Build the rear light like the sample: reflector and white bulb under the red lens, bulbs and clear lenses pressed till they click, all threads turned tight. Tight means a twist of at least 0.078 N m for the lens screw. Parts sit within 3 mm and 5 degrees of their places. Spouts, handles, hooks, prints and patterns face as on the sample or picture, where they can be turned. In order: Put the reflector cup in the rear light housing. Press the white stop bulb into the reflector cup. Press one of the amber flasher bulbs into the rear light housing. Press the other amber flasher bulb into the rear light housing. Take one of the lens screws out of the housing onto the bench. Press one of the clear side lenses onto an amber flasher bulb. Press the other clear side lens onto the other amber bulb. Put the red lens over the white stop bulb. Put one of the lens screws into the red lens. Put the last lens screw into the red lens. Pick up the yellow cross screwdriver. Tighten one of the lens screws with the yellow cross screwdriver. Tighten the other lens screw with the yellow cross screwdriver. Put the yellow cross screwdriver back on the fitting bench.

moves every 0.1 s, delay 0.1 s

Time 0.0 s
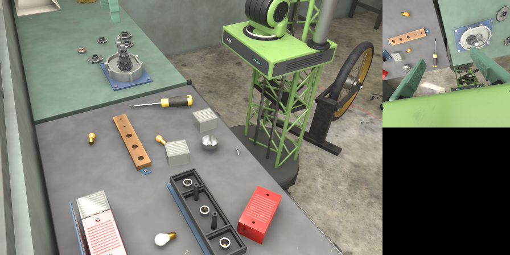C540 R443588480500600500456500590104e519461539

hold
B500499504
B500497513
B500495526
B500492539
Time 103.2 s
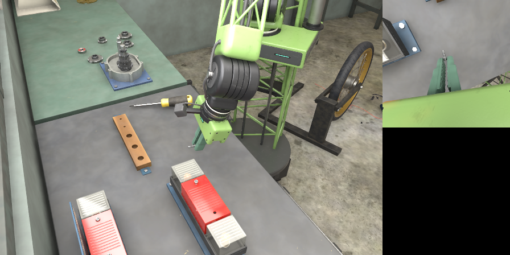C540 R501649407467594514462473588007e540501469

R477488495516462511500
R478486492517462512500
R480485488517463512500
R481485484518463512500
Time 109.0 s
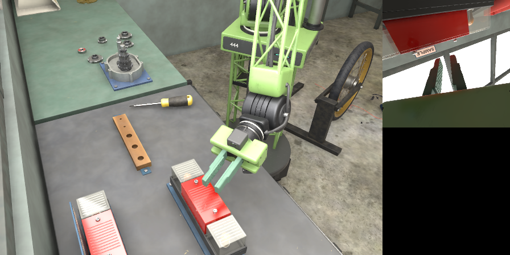C540 R507628357442520421580500441024e552511457

R488510556511513490500
R489512557513514488500
R489511557513514487500
R490511557512515487500
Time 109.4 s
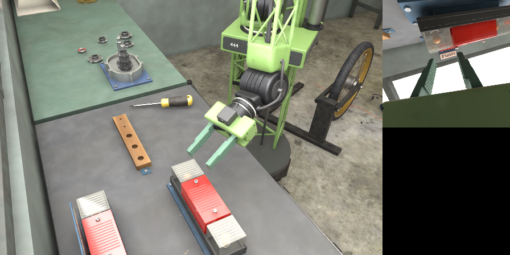C540 R501633384433543439567500426048e551498469

R490512557511515486500
R491511558510515485500
R491510558510515484500
R493510557509515484500
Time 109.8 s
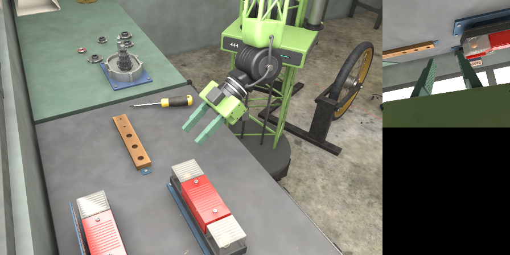C540 R497637405433562459552499415048e549491477

R493510557508515483500
R494510557507515483500
R494510557506515483500
R494510556505514484500
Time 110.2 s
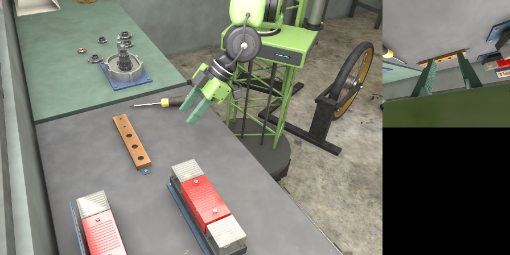C540 R494641430444581480532499405048e543484487

R494508555504512485500
R494507554503510487500
R493508553502508491500
R493508547501506494500
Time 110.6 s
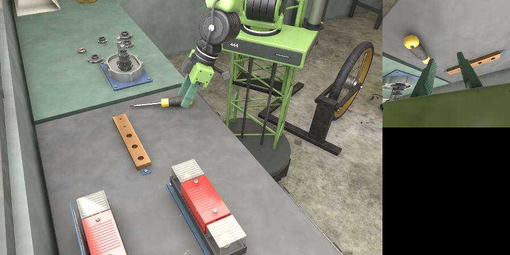C540 R492644457462592494513499401048e532478500

R496510532501503496500
R497512518
R499513507
R500509503
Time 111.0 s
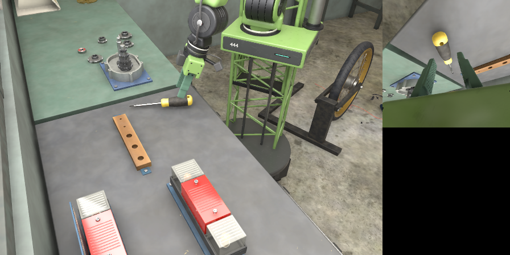C540 R490648469466594496510499400048e527478501

R500504500
R500501500
hold
hold
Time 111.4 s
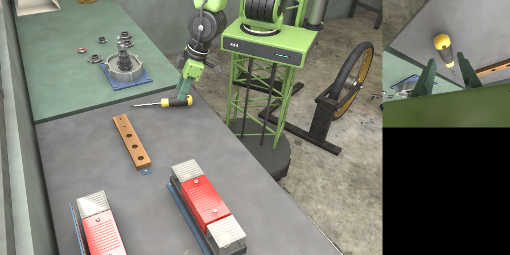C540 R490651470466594497509500400048e526480499

R500503500
R501507500
R501513499
R501516499500499500500
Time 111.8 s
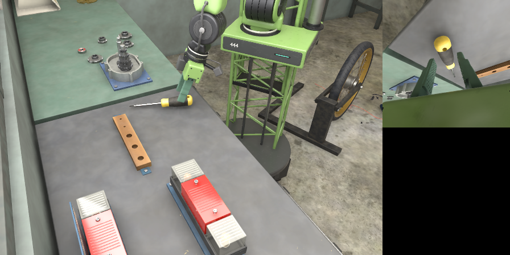C540 R490653470466594497509500400048e525481498

R500516500
R500513500
R500508500
R500503500
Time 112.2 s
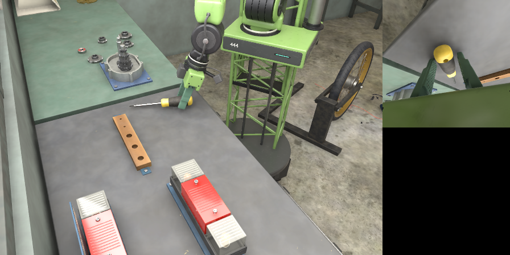C540 R490659469466594496510500401048e522486493

hold
hold
R499501500500500500480
hold
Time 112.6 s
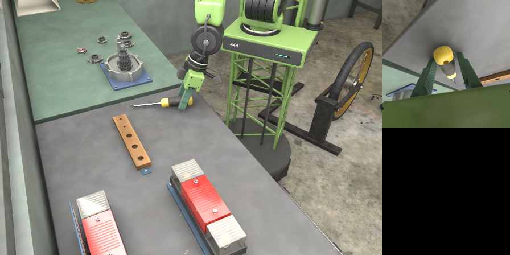C540 R490659469466594496510500401047e522487492

R500500500
hold
hold
hold
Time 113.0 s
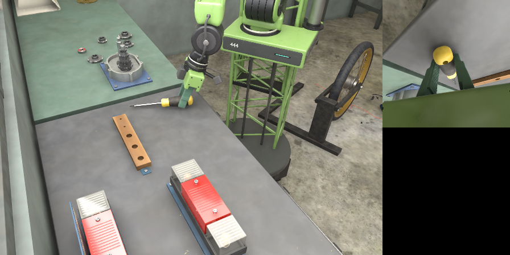C540 R490660470466594496510500401033e522487492

R500499500
R500494499
R500488499
R502484496
R503483491
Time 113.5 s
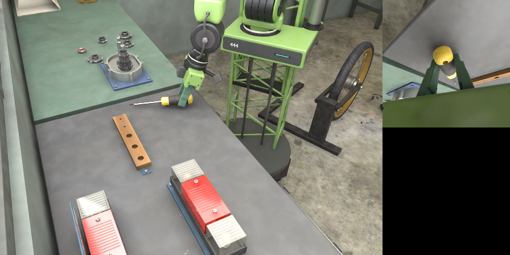C540 R490656469466594496510500401032e524483495

R504486485501500498500
R506489481501500496500
R506491481500500496500
R505492484500500495500
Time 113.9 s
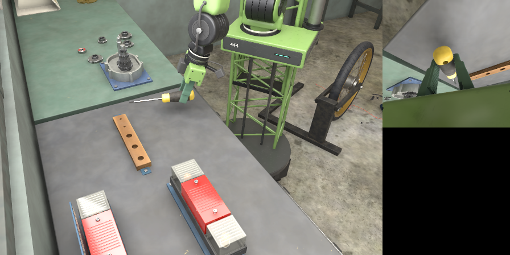C540 R492651462470595497510500401032e528480497

R504492486500500495500
R503492487500500495500
R503492489501500495500
R502491489501500494500
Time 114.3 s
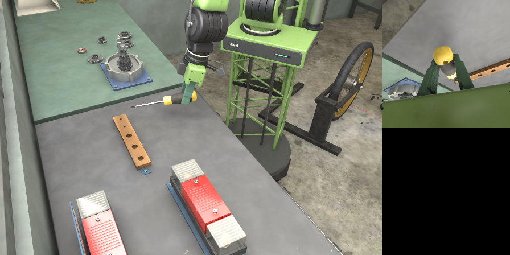C540 R494647456477597498510500401032e529479499

R502491488500500493500
R503489487500500493500
R503488486501500492500
R503487482501500490500
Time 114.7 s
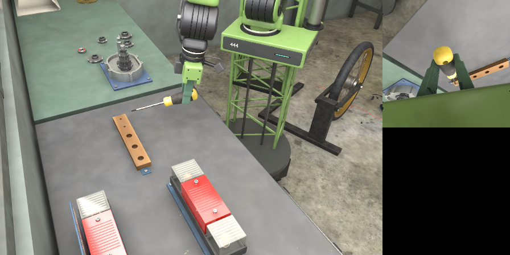C540 R495643451487599499510500401032e528478501

R501484478501500488500
R501481475501500486500
R501477469502500483500
R500473462502499479500
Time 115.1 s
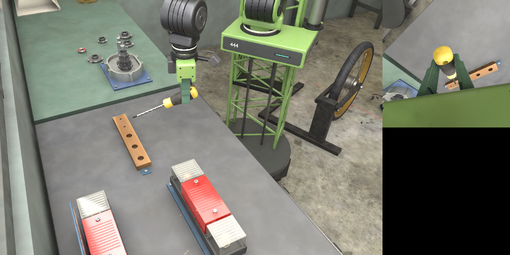C540 R496635441506600501510500400032e524480501

R497472457502500477500
R494472456502500476500
R494476454502500478500
R496482453502500482500
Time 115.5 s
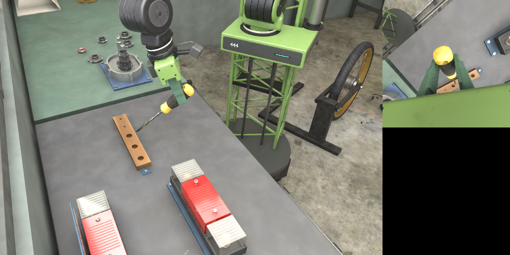C540 R495624425535594504511500401032e516486495

R500492461501500488500
R502503475
R502509489500501499500
R501510496
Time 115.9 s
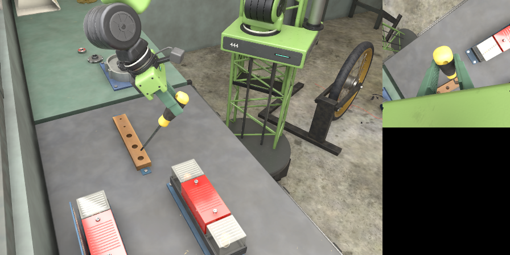C540 R494620408552585506511500401032e510498485

R500508499
hold
R500501501
hold
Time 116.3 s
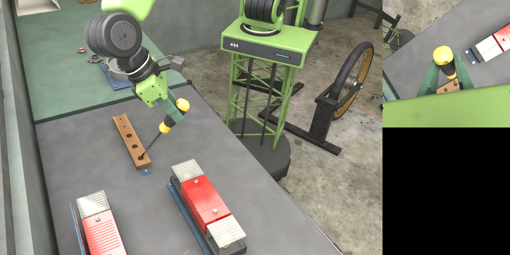C540 R494623407552585505510500401032e509499483

hold
R498502500
R495506500500500499500
R494507500
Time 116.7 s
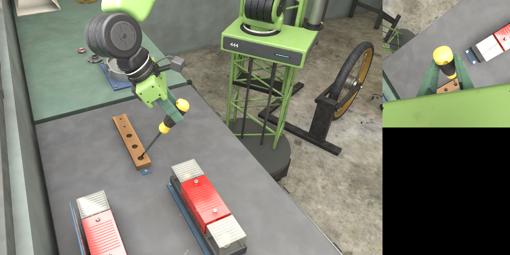C540 R494624407552585505510500401032e508501483

R496505500
hold
hold
R499500499500500501500
R497498499500500502500
